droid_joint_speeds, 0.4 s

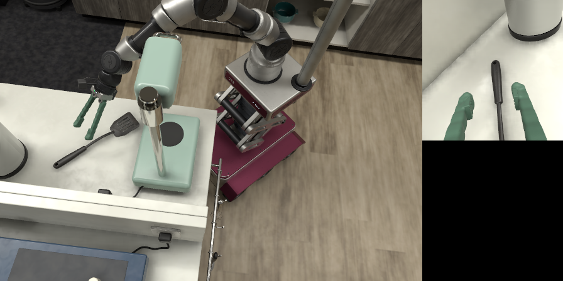R joints 16 40 1 86 67 21 106, 793 -117 411, 73 15 -67, 8 -99 -13, 56. Torso joints 152. Camera 844 520 1412, -33 -31 -89, -78 63 7

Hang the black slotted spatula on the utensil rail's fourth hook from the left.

[-0.05, 0.10, 0.05, -0.09, 0.08, -0.19, 0.04, 0.42, 0.000]
